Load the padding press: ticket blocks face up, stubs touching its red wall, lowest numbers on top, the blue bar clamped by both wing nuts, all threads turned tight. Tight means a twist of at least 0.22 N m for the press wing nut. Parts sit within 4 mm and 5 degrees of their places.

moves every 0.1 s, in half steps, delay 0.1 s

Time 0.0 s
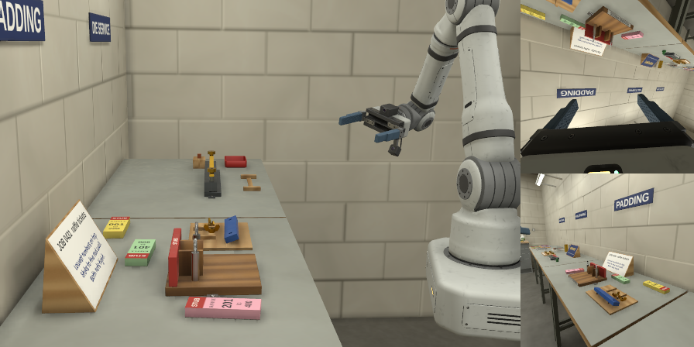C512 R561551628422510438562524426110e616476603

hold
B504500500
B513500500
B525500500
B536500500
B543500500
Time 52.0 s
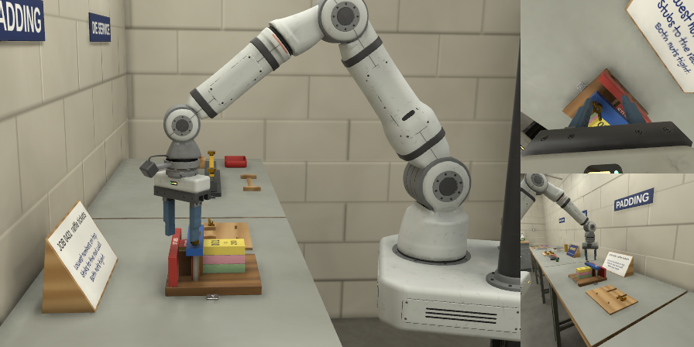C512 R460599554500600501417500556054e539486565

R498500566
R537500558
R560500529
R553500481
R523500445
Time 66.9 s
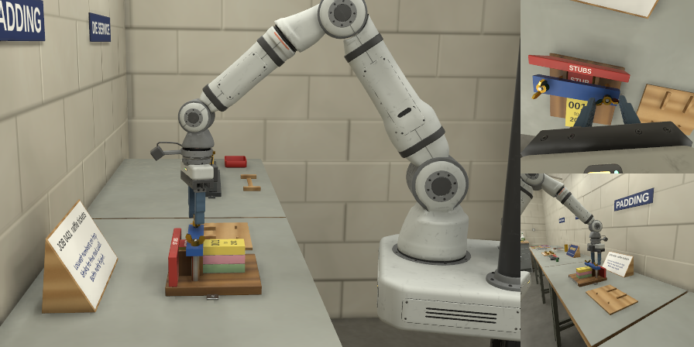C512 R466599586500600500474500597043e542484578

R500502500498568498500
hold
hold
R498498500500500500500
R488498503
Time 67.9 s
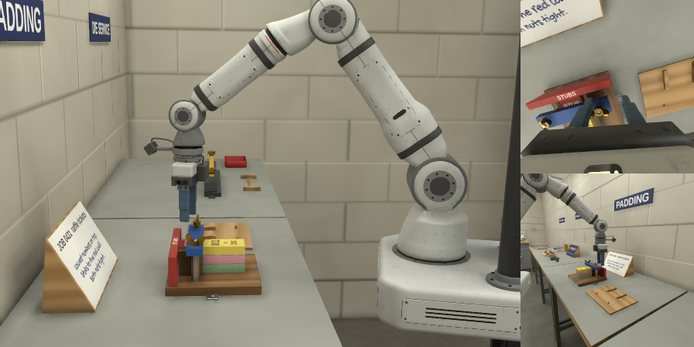C512 R461599593500600499513501599054e538487581

R561500525
R570500490
R548500457
R507500444
R458500458
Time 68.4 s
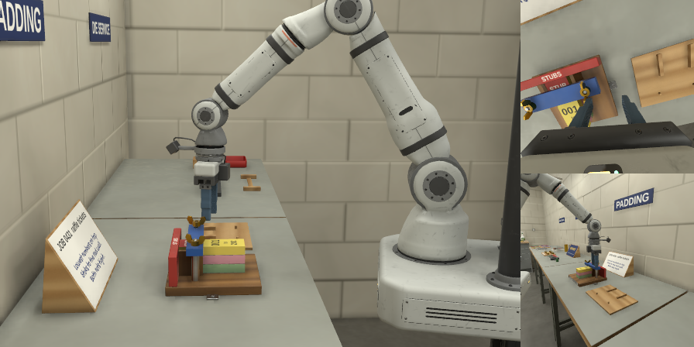C512 R473599593500600500513500599053e546482582

R431500486
R437500526
R467500552
R521500551
R560500531
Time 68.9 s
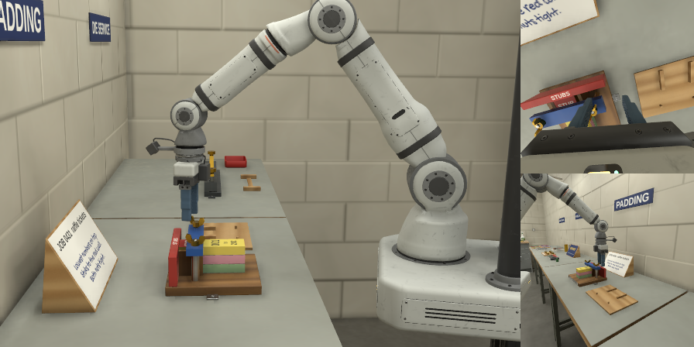C512 R462599596501600499513501599054e538487582

R570500492
R552500459
R505500446
R461500454
R433500488
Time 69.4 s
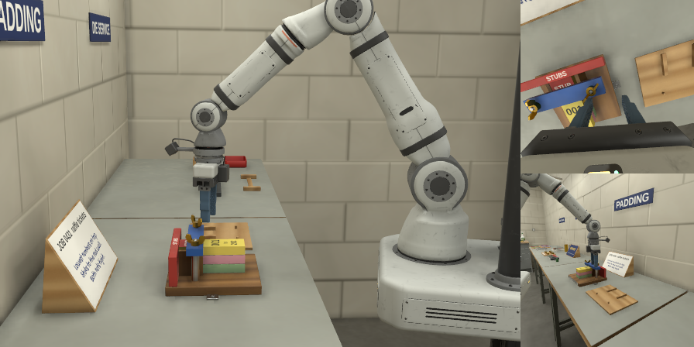C512 R471599591500600500513500599053e546482580

R433500524
R471500552
R517500555
R558498529
R572500496
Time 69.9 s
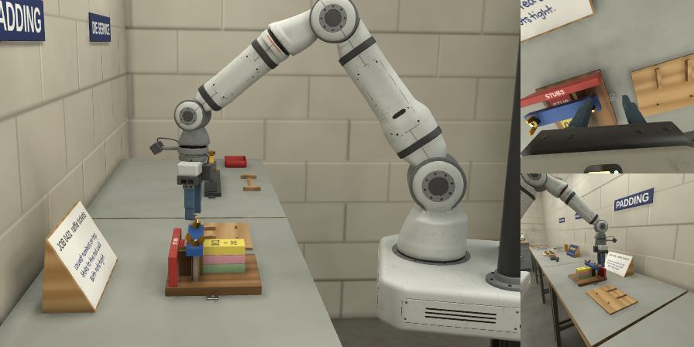C512 R465599598500600499513501599054e539487583

R550500459
R511500443
R462500458
R433500486
R437500524
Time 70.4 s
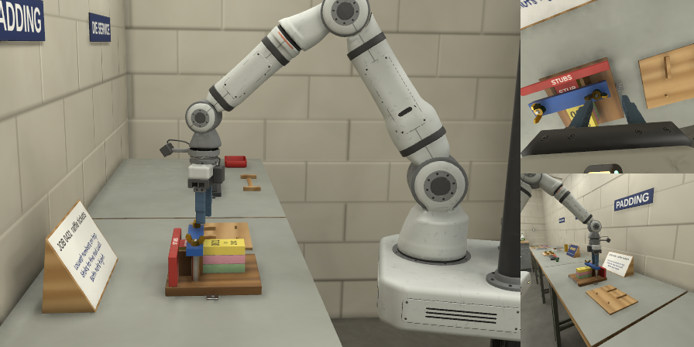C512 R468599590501600500513500599053e544483580

R463500550
R517500551
R558500533
R570500494
R554500461
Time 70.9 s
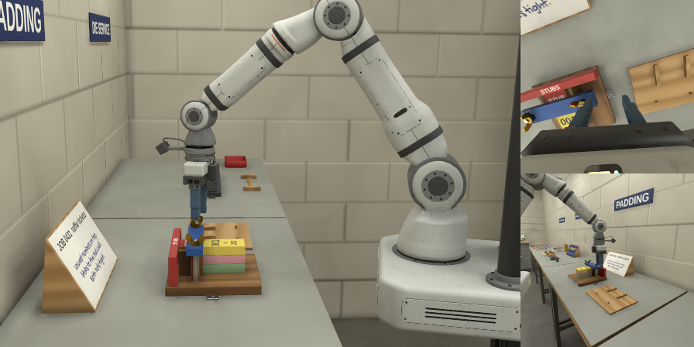C512 R468600598500600499514501599054e541485583

R509500445
R463500454
R435500488
R431500518
R451500527
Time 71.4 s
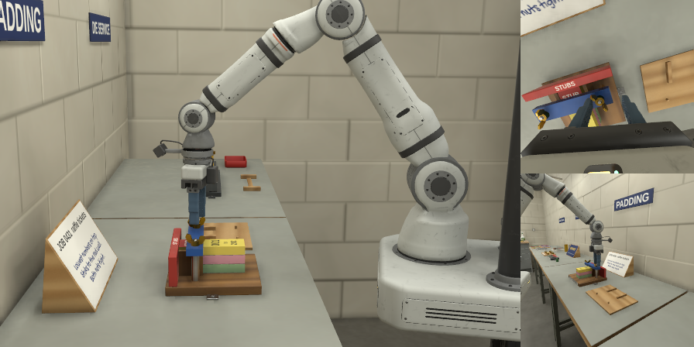C512 R465600590501600500513500599054e541485580

hold
hold
R502498500
hold
hold
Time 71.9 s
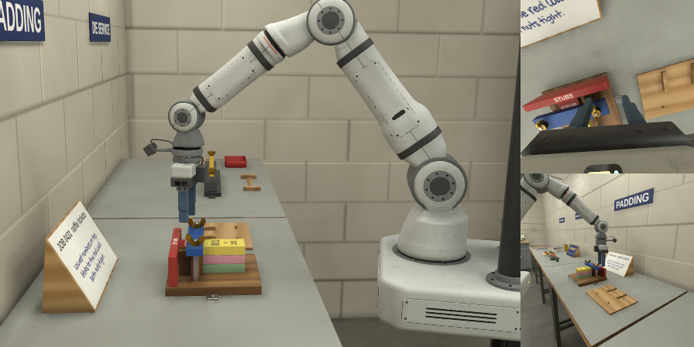C512 R460600593500600499513501599054e537488581

R509502487
R519506477500500502486
R526510468
R526510470500500500460
R519508479500500500460
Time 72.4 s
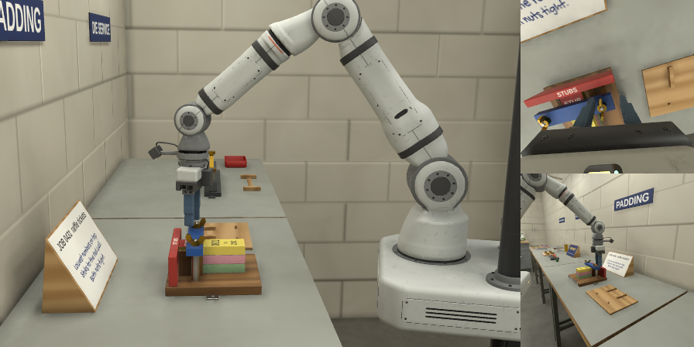C512 R464601588499600500513501599039e539486580

R509504487500502500465
R506502494500512500500
R504500500500526498500
R504500500500556498500
R504500500498582498500
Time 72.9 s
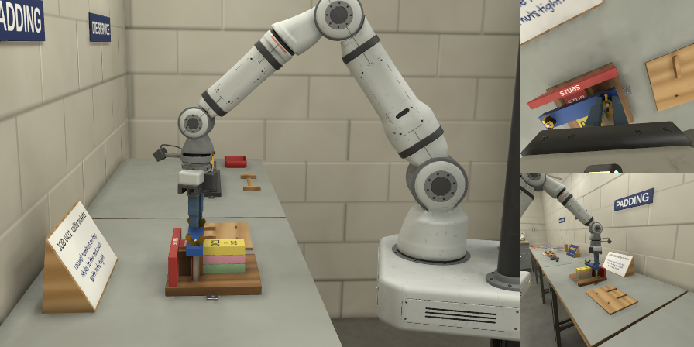C512 R466602586500600500526500597017e540485578

R504500500498596498500
R502500498498600498500
R502500498498602500500
R502500498498602500500
R500500498498600500500
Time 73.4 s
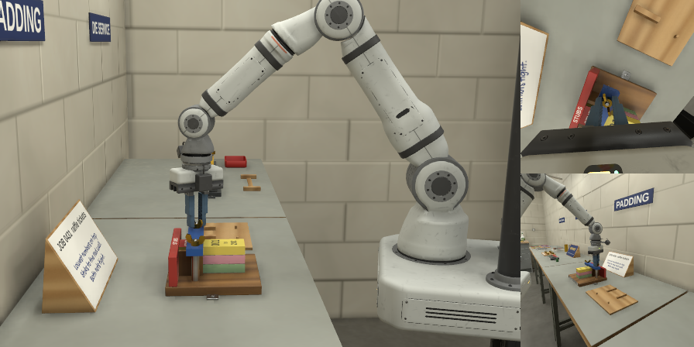C512 R466602586500600500589500545017e540485578

R500500500498600500500
R500500500498600500500
R500500500500600500500
R500500500500602500500
R500500500498598500500
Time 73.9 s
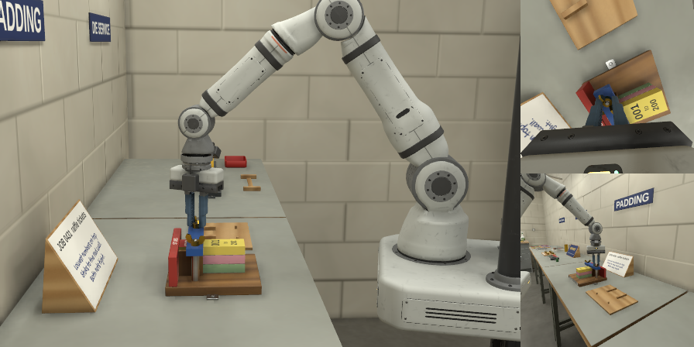C512 R466602586500600500593500463017e540485578

R500500500500472500500
hold
hold
hold
hold
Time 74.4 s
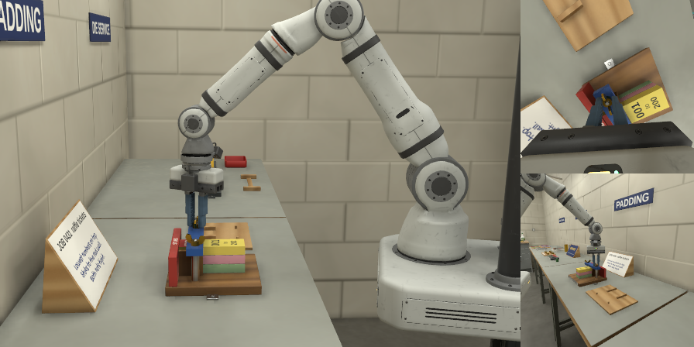C512 R466602586500600500594500465016e540485578

R500498500500498500516
hold
hold
R500496500
R500492500
R502480500
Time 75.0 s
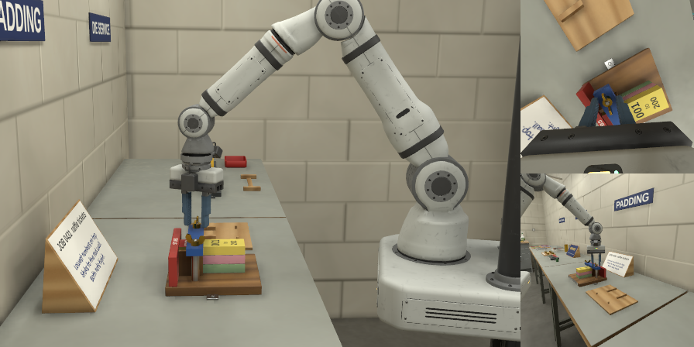C512 R466602586500600500594500466032e540485578

R504450500
R506420500500500500540
R526398499500500500540
R548394495500500500540
R578408492500500500540
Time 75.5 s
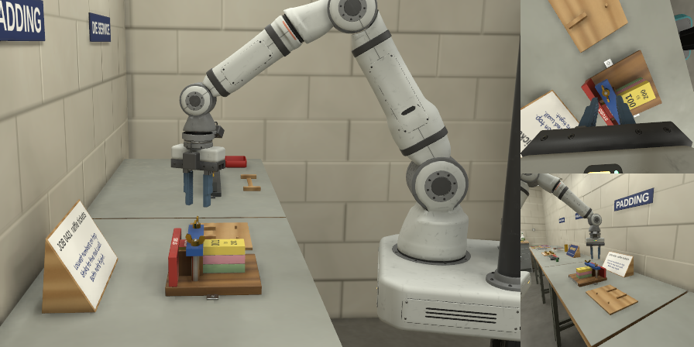C512 R468587586500600500594500466033e549480577

R600432490500500500540
R604462490500500500540
R596486491500500498540
R566500494500500498540
R538502496
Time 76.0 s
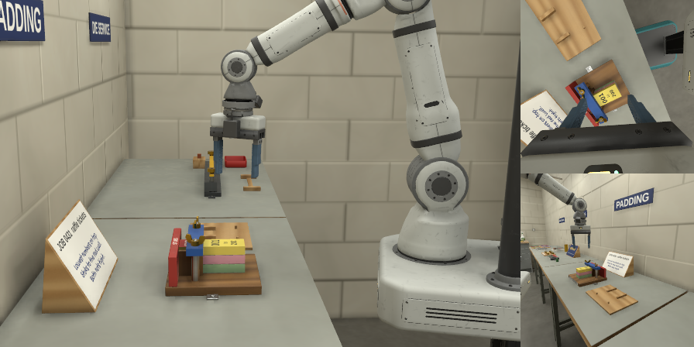C512 R490572584499600500594501466079e575471575

R516500499
hold
R500500500
hold
hold
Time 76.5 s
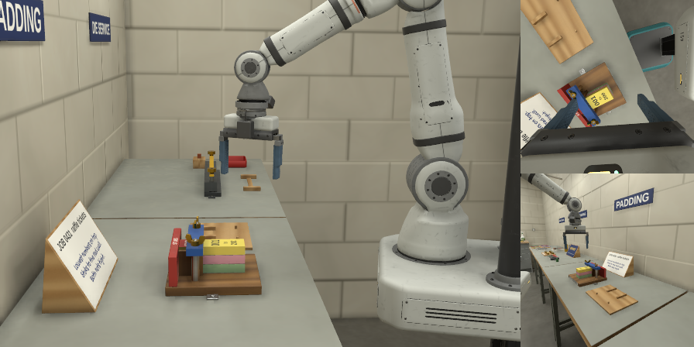C512 R496572583500600500594500466110e579470574

hold
hold
hold
hold
hold
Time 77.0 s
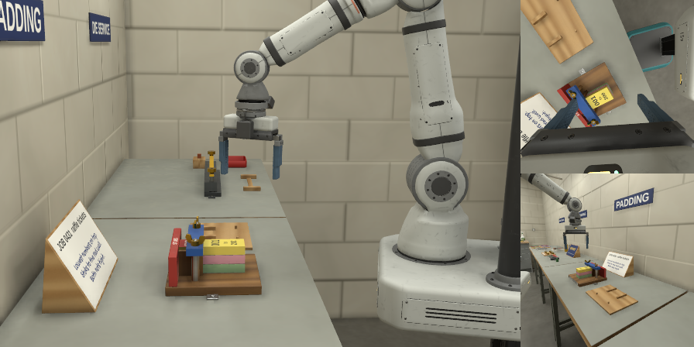C512 R495572583500600500594500466110e579470574

hold
hold
hold
hold
hold
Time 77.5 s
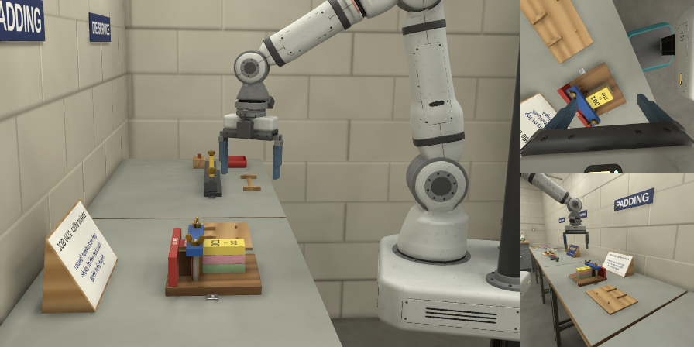C512 R495572583500600500594500466110e579470574

done
